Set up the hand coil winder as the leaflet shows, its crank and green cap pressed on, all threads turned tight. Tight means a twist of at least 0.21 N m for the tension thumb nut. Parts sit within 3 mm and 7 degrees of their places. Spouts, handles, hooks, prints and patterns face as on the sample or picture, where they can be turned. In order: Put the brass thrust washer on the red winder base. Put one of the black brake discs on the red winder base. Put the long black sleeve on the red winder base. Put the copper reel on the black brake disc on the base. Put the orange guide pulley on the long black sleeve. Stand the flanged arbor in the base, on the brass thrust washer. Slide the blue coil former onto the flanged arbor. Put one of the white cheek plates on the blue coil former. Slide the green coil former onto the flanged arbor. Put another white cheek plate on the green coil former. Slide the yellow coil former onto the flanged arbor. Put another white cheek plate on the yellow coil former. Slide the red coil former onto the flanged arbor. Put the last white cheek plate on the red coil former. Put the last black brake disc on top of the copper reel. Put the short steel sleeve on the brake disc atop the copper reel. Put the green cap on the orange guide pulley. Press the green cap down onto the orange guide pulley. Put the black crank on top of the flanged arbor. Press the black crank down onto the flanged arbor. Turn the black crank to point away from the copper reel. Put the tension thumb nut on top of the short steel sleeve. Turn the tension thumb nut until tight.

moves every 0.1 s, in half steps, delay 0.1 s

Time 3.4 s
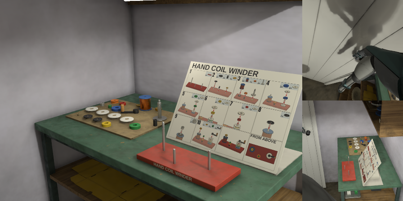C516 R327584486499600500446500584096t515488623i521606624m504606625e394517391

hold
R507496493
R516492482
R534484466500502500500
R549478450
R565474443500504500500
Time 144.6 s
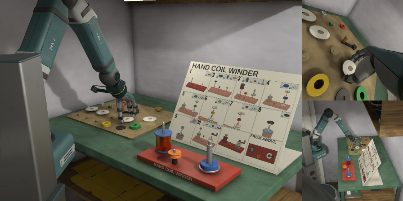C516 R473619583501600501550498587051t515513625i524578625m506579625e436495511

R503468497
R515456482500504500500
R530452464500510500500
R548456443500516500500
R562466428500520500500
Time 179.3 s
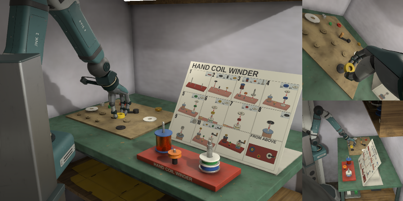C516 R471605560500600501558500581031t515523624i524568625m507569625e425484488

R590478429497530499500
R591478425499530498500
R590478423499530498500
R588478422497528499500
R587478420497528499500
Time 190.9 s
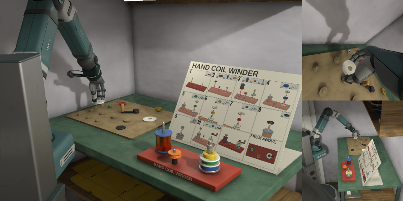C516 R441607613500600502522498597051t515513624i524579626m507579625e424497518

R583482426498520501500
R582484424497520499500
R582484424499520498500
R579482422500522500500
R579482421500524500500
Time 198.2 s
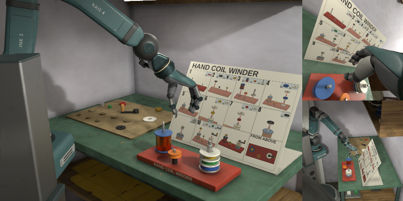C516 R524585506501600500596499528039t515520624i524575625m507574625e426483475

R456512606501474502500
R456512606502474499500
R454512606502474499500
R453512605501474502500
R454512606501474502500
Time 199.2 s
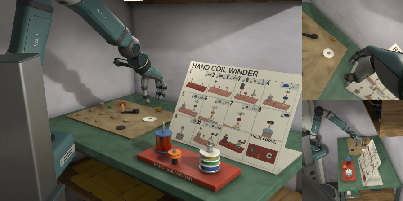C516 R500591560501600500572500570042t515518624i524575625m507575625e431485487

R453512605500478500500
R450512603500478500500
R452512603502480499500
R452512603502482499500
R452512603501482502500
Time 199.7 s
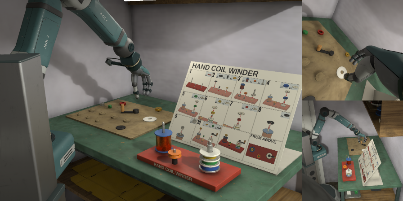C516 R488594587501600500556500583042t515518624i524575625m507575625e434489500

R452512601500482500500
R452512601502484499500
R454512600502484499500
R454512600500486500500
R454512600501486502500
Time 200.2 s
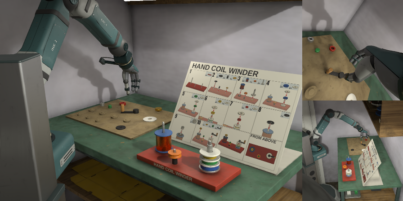C516 R476597614500600499542500591042t515518624i524575625m507575625e435498516

R453518598502488499500
R456526593502488499500
R463540578502490499500
R472552560502492499500
R484548535
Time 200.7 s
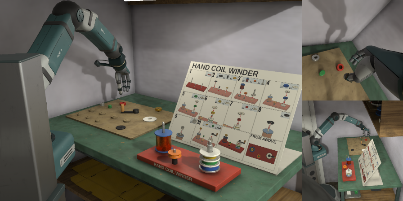C516 R465604638500600499531501595042t515518624i524575625m507575625e435512533

R492538513
R497520503
hold
hold
hold
R500516500
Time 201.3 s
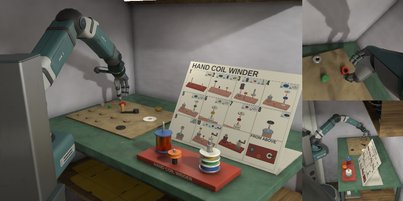C516 R464611641500600500530500595042t515518624i524575625m507575625e435518538

R500532500t500505500i500495500m500495500
R500536500
R500530500t500505500i500495500m500495500
R500516500t500504500i500495500m500495500
Rt500504500i500495500m500495500
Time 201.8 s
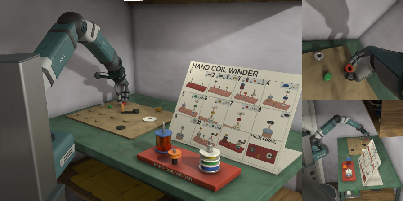C516 R464618641500600500530500595033t515523624i524571625m507571625e435521540

Rt500504500i500495500m500495500
Rt500499500i500495500m500499500
Rt500501500i500499500m500499500
Rt500508498i499497499m500497498
Rt501515496i499496498m500494497
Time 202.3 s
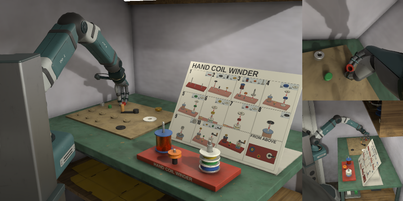C516 R464618641500600500530500595027t515524625i524565626m507567626e436521540

Rt501513497m500495498
Ri499495499m500494499
Ri499494499
R502498499m499493498
R502484499t501512497
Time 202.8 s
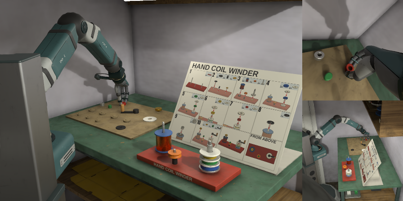C516 R464618641500600500530500595024t515527624i524566625m507566626e436521540

R502468499
R505458496
R511458490500502500500i499493498
R523472475500506500500t500513497
R536484458500508500500
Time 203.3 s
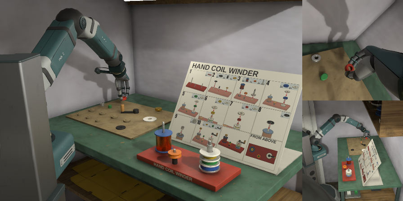C516 R465610640500600500531500595024t516527624i523565625m506566625e435517537

R546486436500510500500
R551484415498514501500t501514496m500493497
R553482406498514501500t501515496
R552484404500514500500i499493498m500492497
R550484403500516500500
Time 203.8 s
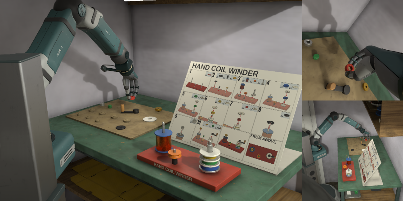C516 R477606622500600500541500591024t515527624i523565625m506566625e438506526

R549484401498516501500
R548484399498516501500
R546484400498516501500
R546484400498518501500
R546484400498518501500
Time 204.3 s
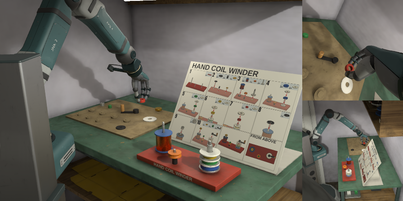C516 R490602595500600500555500584024t515527624i523565625m506566625e439495510

R546484400498520501500
R548482397500520500500
R548482397500520500500
R546484398498522501500
R546486398498522501500
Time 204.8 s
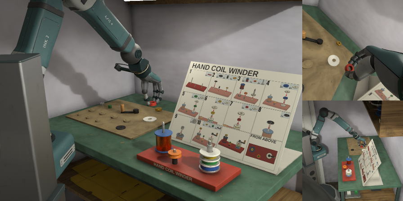C516 R501597568500600501570500572024t515527624i523565625m506565625e437488495

R545484396498524501500
R544482394498524501500
R545484396499524498500
R545484396499526498500
R546484394498526501500
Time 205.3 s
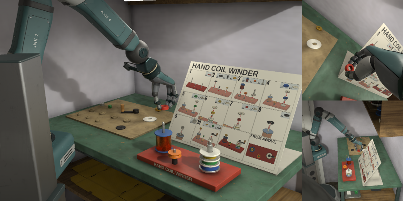C516 R512593540500600501584500554024t515527624i523565625m506565625e433485484

R544484394498526501500
R544482394498526501500
R544482392497526499500
R544482392499526498500
R544484392500526500500
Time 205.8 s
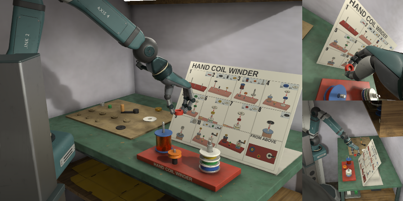C516 R523588513500600500595500532024t515527624i523565625m506565625e430484477

R544484392498526501500
R544484392498526501500
R543484390499526498500
R541486395499524498500
R536488406498520501500
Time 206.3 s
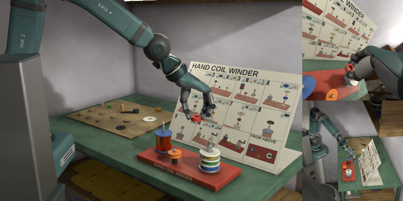C516 R534584485500600501600500507024t515527624i523565625m506565625e432484473

R526498428498514501500
R517504452497510499500
R510504473
hold
hold
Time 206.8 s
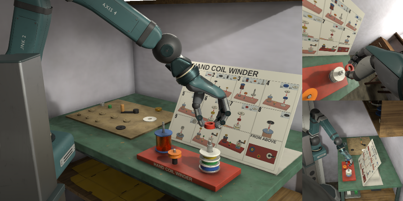C516 R540583469500600500600500495024t515527624i523565625m506566625e436485471

hold
R500522500
R500544500
R500554500
R500550500
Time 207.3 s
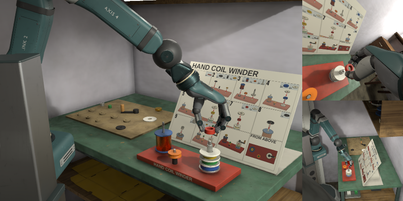C516 R540588469500600500600500495024t515527624i523565625m506566625e439486470

R498538501500500500500
R500526500
R500526500
R500528500t500511497i500494498m500495498
R500520500t500504499i500498499m500498499
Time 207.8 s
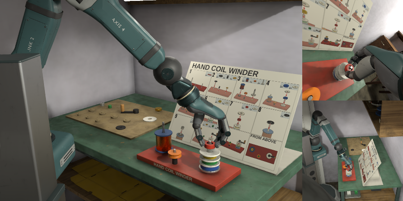C516 R540599469500600500600500495024t515527624i523565625m506565625e445488470

Rt500499500i500501500m500501500
Rt500497500i499504500m500503500
Rt500495500i499505500m500505500
Rt500493500i500509500m500508500
Rt500496500i500506500m500506500
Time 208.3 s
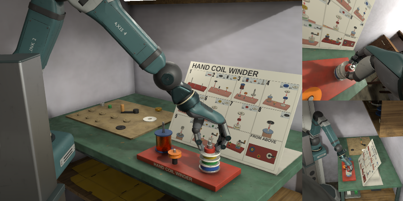C516 R540601469500600500600500495030t515523624i523568625m506569625e447488470

hold
hold
hold
hold
R500490500
R500478500
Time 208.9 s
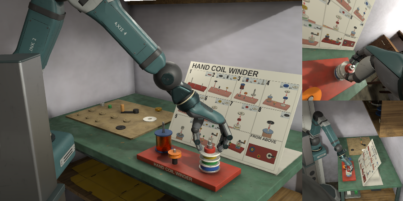C516 R540600469500600500600500495040t515519624i523574625m506575625e446488470

R500468500
R498462501
R500466500
R500476500
R500488500
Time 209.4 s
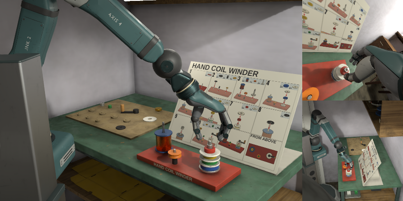C516 R540592469500600500600500495040t515519624i523574625m506575625e441486470

hold
R500500500
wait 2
Rt500497501i500505501m500496498
Rt500487502i498515502m499483488
Rt500477500i495525500m499470468
Rt501474498i493525497m500475458
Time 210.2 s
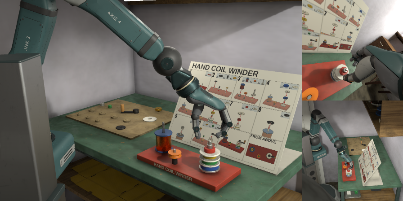C516 R540591469500600500600500495047t515511626i522585627m506563618e440486470

Rt500481497i494516497m501488464
hold
Rt500496499m501500492
hold
hold
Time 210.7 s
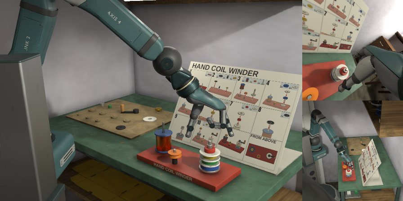C516 R540591469500600500600500495071t515488623i516606624m506544575e440486470

R496486508t500510502i500495502
R487474517500496500500t500516500i500489501
R469472540500490500500t500515499i500487501
R453476562500486500500t500511494i500488496
R443486576500482500500t500510488i500488488
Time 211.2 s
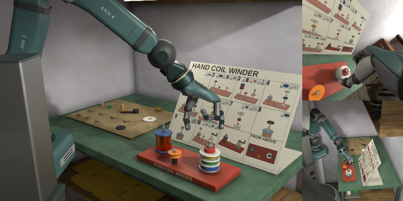C516 R535586475500600500600500500049t515504623i516593625m507544574e435485471

R440496584501480502500t500511485i500487483
R437500589501478502500t500505491i501491487
R435502589501476502500t500504493i500497493
R435502589500474500500t500502498i500501501
R436502591500474500500t500506498i500497500m500500498
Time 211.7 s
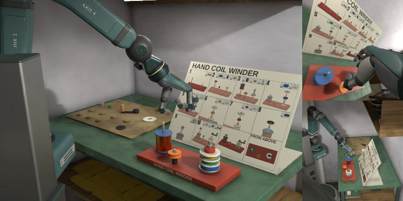C516 R518586497500600499598500521030t516515608i516577608m507544574e421482473

R436500591501474502500t500500501i500498499m499500500
R436500591501472502500t500503500i501494497m500500498
R435502594503470501500t500498499i500501499m500500501
R433502595503470501500
R435500594503470501500
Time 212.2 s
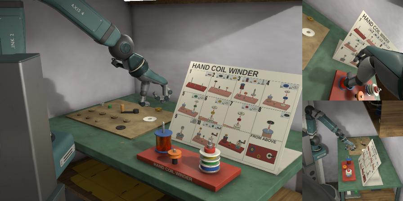C516 R501586520500600499589500546026t516518607i516575607m506544573e414482472

R434500592503470501500
R432502593503470501500
R432502593501470502500
R432502593501470502500
R432504593502470499500
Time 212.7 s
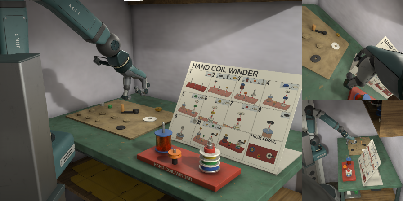C516 R484586543500600499572501569028t516517607i516577607m506544574e414482471

R433516588502472499500
R438534580501476502500
R450554565501482502500
R465568546503486501500
R477576527502492499500
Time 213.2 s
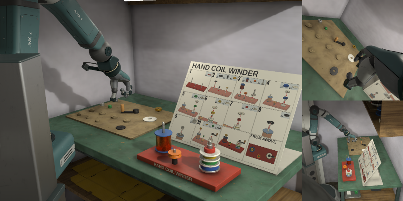C516 R470595562500600499555501583028t516517607i516577607m506544574e420483481

R488576515
R494562506
R496542501
R498520501
hold
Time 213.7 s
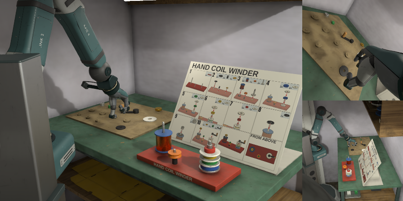C516 R468611565500600500553500585028t516517607i516577607m506544574e429486495

R500500500
hold
hold
R500516500t500499500i500501500
R500532500
R501544502
